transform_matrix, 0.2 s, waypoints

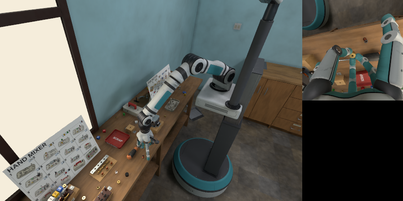R 351 568 68, 0 0 -100, 90 44 0, 15, tips 0 -15 146, 97 -32 141, 9 12 146, -10 13 146, -98 -32 140. Base. Camera -25 1137 958, 41 -69 -60, -86 -52 2
matrix: -0.440 0.898 0.001 0.351 0.898 0.440 0.003 0.568 0.002 0.002 -1.000 0.068; gripper: 0.015; thumb: 0.000 -0.015 0.146; index: 0.097 -0.032 0.141; middle: 0.009 0.012 0.146; ring: -0.010 0.013 0.146; little: -0.098 -0.032 0.140
base: 0.000 0.000 0.000

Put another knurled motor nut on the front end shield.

matrix: -0.532 0.846 0.000 0.354 0.846 0.532 0.002 0.554 0.002 0.001 -1.000 0.110; gripper: 0.000; thumb: 0.000 -0.011 0.144; index: 0.098 -0.032 0.140; middle: 0.007 0.010 0.145; ring: -0.007 0.011 0.145; little: -0.097 -0.032 0.140
